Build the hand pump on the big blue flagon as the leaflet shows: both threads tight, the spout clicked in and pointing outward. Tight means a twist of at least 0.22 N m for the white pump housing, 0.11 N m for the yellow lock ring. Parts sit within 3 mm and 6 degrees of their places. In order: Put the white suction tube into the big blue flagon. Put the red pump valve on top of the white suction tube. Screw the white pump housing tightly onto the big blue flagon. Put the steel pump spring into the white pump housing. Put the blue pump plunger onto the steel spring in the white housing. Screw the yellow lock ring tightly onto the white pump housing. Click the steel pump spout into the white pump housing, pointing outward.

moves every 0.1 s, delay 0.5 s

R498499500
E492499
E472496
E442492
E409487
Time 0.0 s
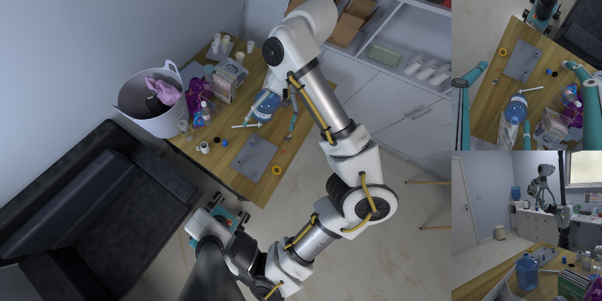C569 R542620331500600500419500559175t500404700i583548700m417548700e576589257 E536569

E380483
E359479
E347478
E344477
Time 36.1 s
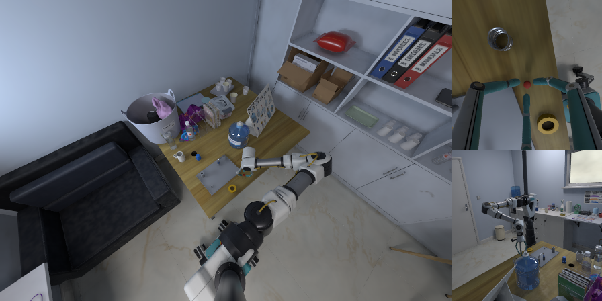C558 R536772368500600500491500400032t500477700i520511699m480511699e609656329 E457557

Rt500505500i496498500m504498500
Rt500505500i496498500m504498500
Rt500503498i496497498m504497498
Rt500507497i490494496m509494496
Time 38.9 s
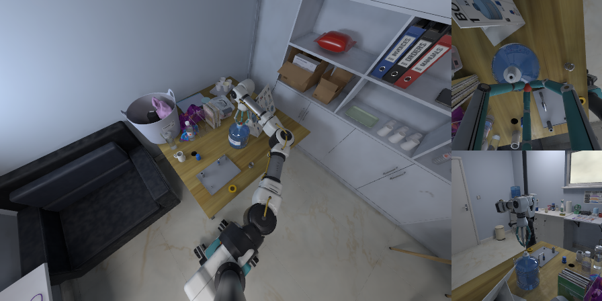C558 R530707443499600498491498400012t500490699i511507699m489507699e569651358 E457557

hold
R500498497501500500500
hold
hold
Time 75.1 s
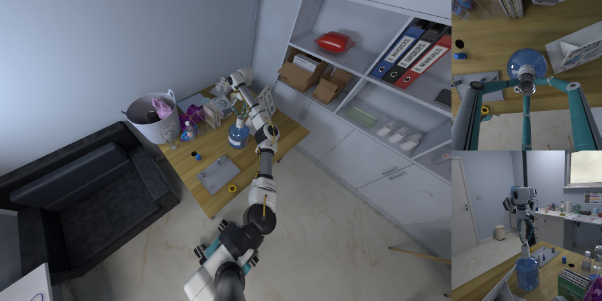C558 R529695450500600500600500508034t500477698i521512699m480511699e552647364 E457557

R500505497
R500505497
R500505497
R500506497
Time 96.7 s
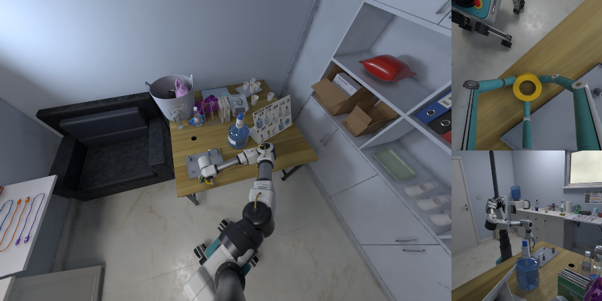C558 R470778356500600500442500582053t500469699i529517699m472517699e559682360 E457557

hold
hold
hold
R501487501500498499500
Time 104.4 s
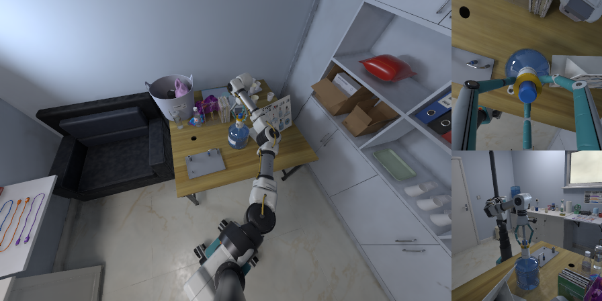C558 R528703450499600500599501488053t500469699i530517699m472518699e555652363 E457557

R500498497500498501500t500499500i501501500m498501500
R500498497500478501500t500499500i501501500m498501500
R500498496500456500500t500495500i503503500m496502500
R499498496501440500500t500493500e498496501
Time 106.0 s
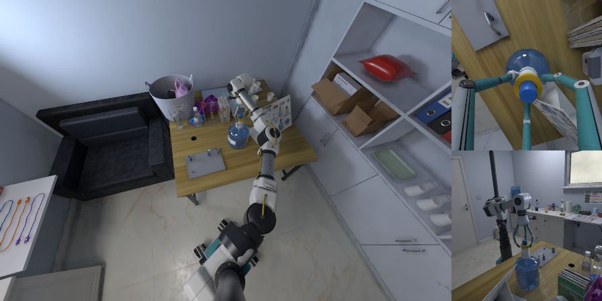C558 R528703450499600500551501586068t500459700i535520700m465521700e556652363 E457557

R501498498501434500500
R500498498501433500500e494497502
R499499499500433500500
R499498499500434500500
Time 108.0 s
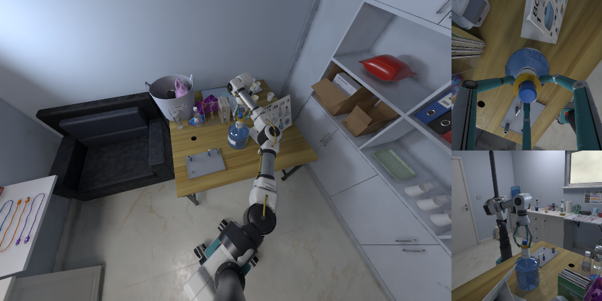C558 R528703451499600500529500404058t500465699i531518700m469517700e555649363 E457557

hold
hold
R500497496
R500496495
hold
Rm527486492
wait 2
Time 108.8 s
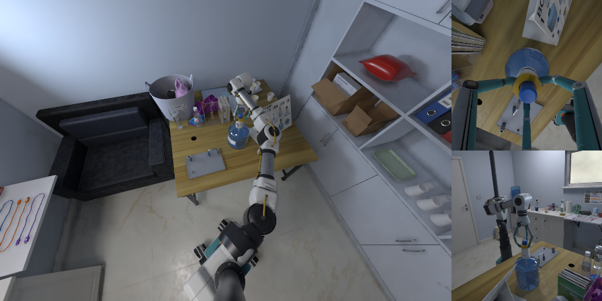C558 R528703451499600500530500404053t500468698i529518699m472516699e555649363 E457557

R500497496500523500500
R500497496500545500500
R501497496500561500500
R501497496500565500500e493499503
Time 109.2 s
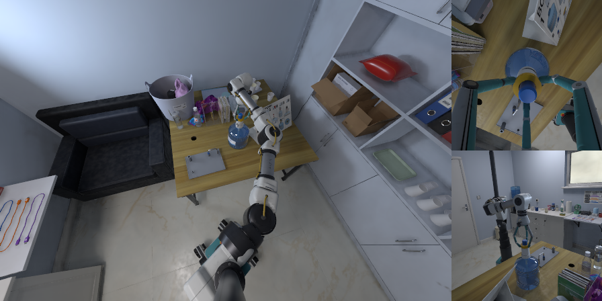C558 R528703450499600500530500404053t500468698i529517699m472516699e556649362 E457557

R501497496500566500500
R502497495500566500500
R502497495499567500500
R501497495499567500500
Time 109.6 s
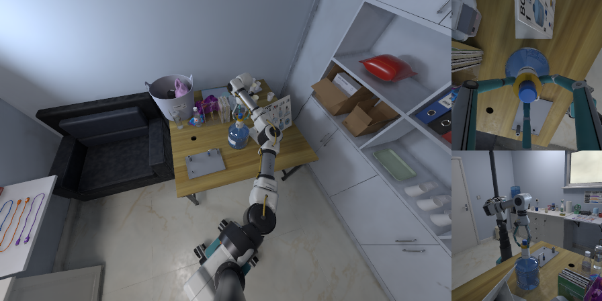C558 R528703450499600500487500401053t500468698i530517699m472516699e556650362 E457557

R501497495499567500500e492500501
R501497494500566500500m529487491e496500501
R501497494500566500500e496499501
R501497494500566500500
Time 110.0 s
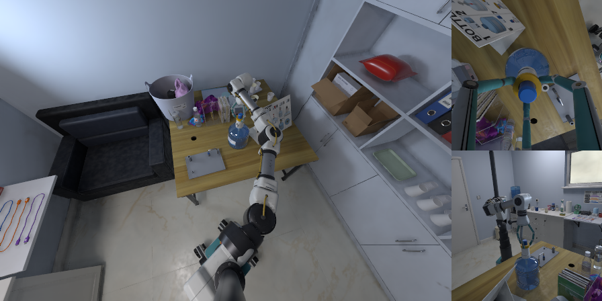C558 R528704450500600500419500441053t500468698i529518699m471516699e556650362 E457557

R500497494499566500500
R500497494499566500500
R499497494499566501500
R499497494500567500500e495501501
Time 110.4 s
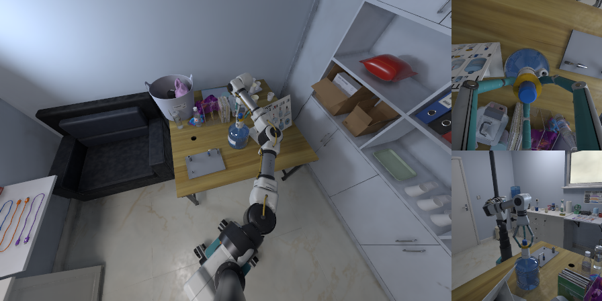C558 R528703450500600500402500519053t500468698i528518699m471516699e557650362 E457557

R499497494500567500500e496501500
R499497494500566500500t500517496m528484491e495500502
R498497495500566500500e493501502
R498497495500566500500e492501503
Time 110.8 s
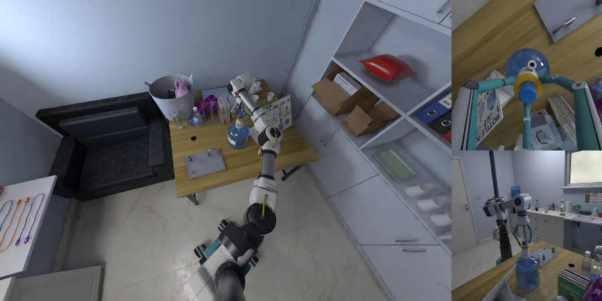C558 R528704449500600500446500584053t500469698i529518699m472517699e556651362 E457557

R498497496500566500500e491502502
R498497496500566501500e493502502
R499497496500566501500i471484491e492501503
R499497496500567500500e491501503
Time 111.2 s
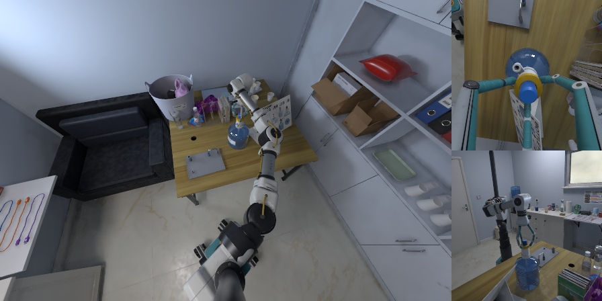C558 R528704449500600500515500599053t500470698i530519699m472518699e557652362 E457557

R499497497499567500500e489501502
R499497497500567500500
R499497497500566500500i469485491m525484491
R500497497500562500500t500513497i477489494m519488494
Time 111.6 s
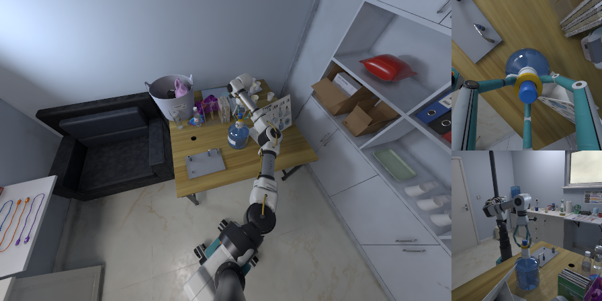C558 R527704449499600500588501548053t500469698i531518699m473518699e556652362 E457557

R500497496500543500500t500505499i492496498m507496498
R500497496500522500500t500501500i501500500m500501500
Rt500499500i501501500m499502500
R500497496500498500500i501502500m498501500
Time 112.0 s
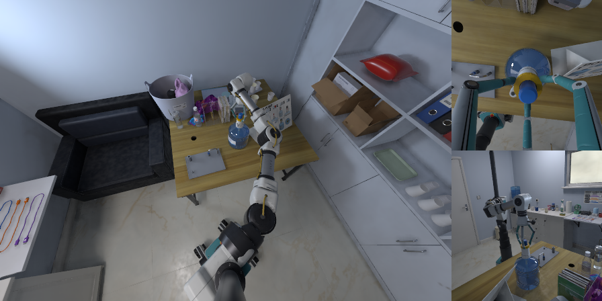C558 R528703449499600500598501478053t500469698i531518699m473517699e556652362 E457557

R500497496500480500500t500499500i501502500m498501500
R499498496500461500500t500496500i504503500m495503500e494496501
R499499497500448500500t500495500i503502500m495502500e495495500
R500499497501443500500i501501500m496501500
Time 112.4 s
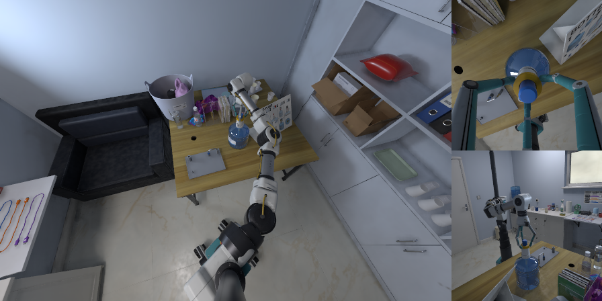C558 R528703449499600500576501435056t500467699i533518700m472518699e556653362 E457557

R501499497501442500500t500498501i499499500
R501498497500441500500
R501498496500442500500
R501499496500442500500m499500500
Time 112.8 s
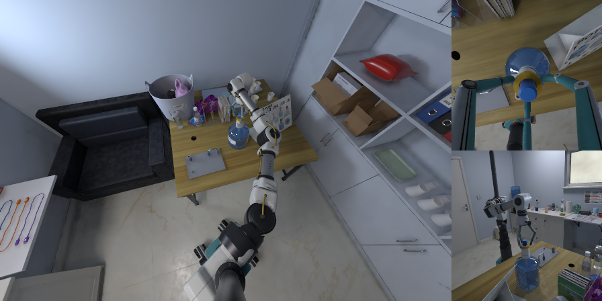C558 R527703449499600500592500460064t500463699i535521700m468520699e555653363 E457557

R501499497500442500500e496497499
R501498497500441500500
R501498497500441500500
R501499497500445500500t500503500i497499500m502499501
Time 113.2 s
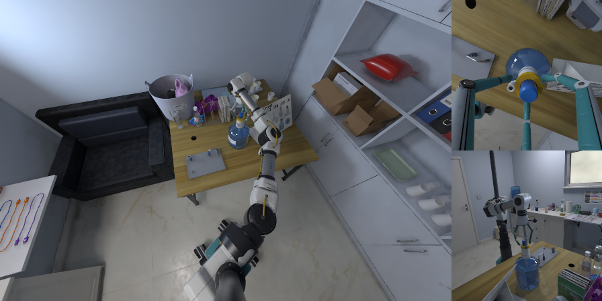C558 R528702449499600500595501530068t500460700i535520700m466520699e557651363 E457557

R501499498500462500500t500509500i493496500m507496501
R500498498500484500500t500512500i490494500m510494500
R499498497500514500500t500512500i501500500m511494500
R499498496500537500500t500501499i495496499m505498499
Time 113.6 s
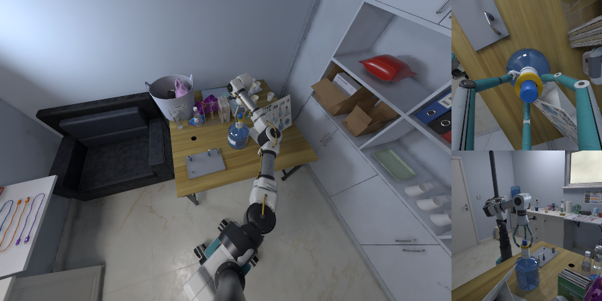C558 R528704449500600500552501586068t500460700i535520700m465520699e556652363 E457557

R498499496500552500500t500508497i483490496m514491496e497499500
R498499497500557500500t500516494i471484491m524484491
R499498497500558500500t500519494i468483490m527483490
R499498497500558500500
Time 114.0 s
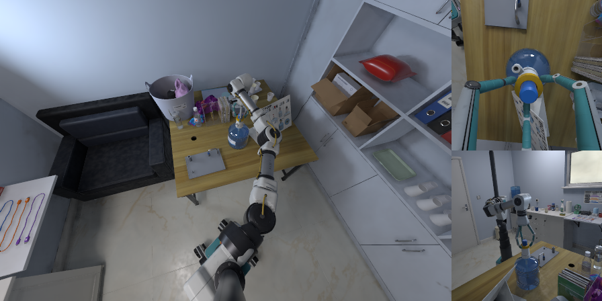C558 R528704450500600499514501599055t500470700i532519700m470517700e556652363 E457557

R499498497500558500500
R500498497500555500500i469484491m527485491
R500497497500538500500i469485491
R500497497500520500500
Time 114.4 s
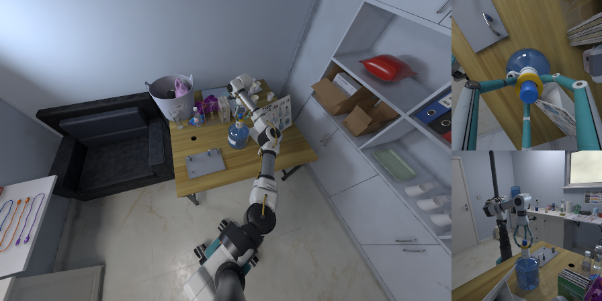C558 R528704449500600500575501566052t500471698i532518699m472516699e556652363 E457557

hold
Ri468487491m525484491
hold
hold
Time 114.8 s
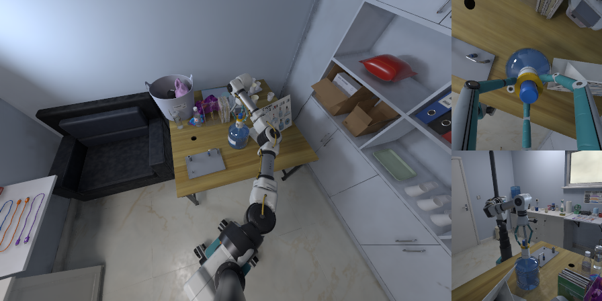C558 R527704449499600500600501508052t500471698i533517699m473516699e556653363 E457557

R501497496500503500500i467488491
R501497496500505500500
R501497497500508500500
R501497497500508501500
R501497496500509501500
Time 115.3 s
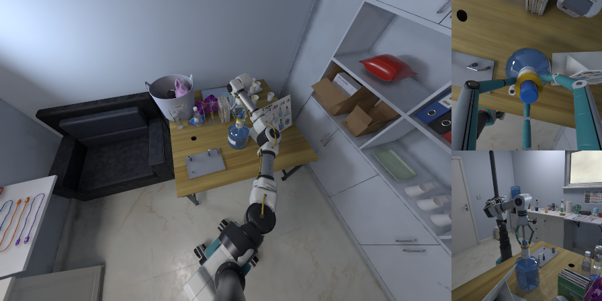C558 R527704449500600500600500503052t500471698i533517699m473516699e556653363 E457557

R501497496500509500500i466489490
R501497496500509500500
R501497497500509500500e494495501
R501497496500509500500
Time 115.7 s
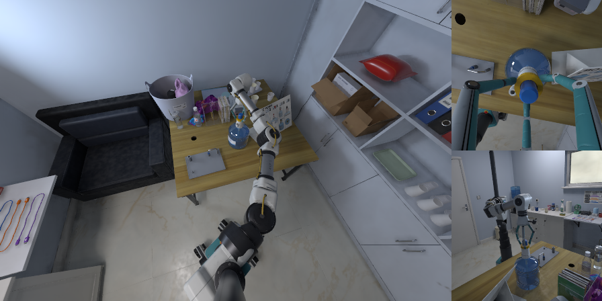C558 R527704449500600500600500495052t500470698i533517699m473516699e556653363 E457557

R501497496500509500500
R501497496500509500500
R501497496500509501500t501519495i466491490
R501497497500509501500
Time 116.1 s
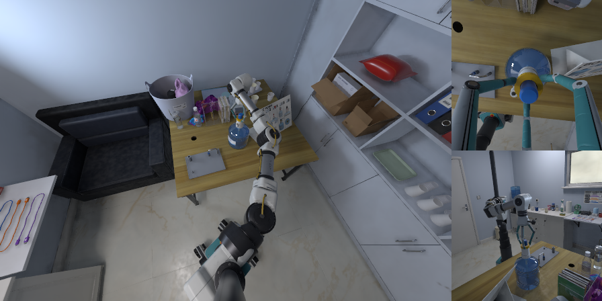C558 R527704449500600500599500486052t500470698i532517699m473516699e556653362 E457557

R501498497500498500500t501519495i464493490m523482491
hold
Rt501519495i464495491m523480491
hold
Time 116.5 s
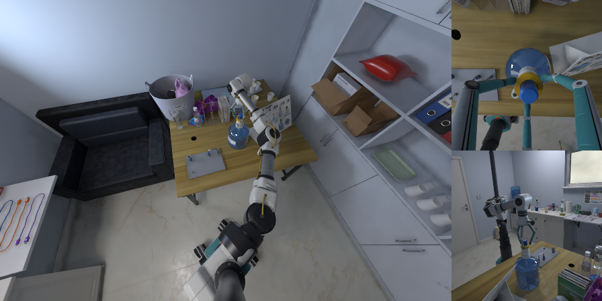C558 R527704449500600500597500477052t500470698i533516699m474517699e556653363 E457557

hold
R500498497500500500500
hold
hold
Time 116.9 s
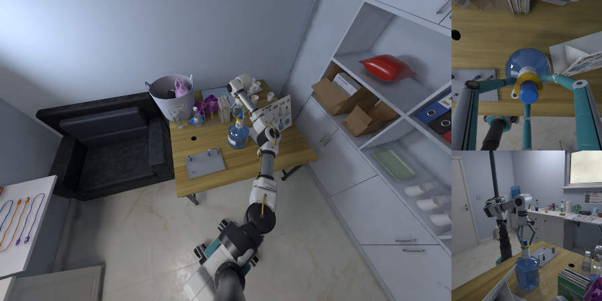C558 R527704450500600500598500478052t500470698i533517699m473516699e556653363 E457557

hold
R500498497500500500500
hold
hold
hold
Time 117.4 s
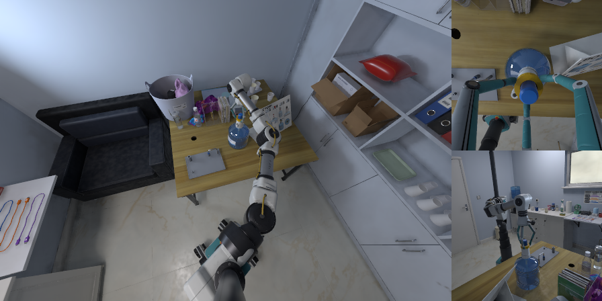C558 R527704450500600500598500480052t500471698i532517699m472516699e555653363 E457557

R501498496500502501500t501514497i475491494m519486494
R501497495500503501500t500505499i491498499m507495499
Rt500499500i500501500m499500500
Rt500499500i500502500m498501500
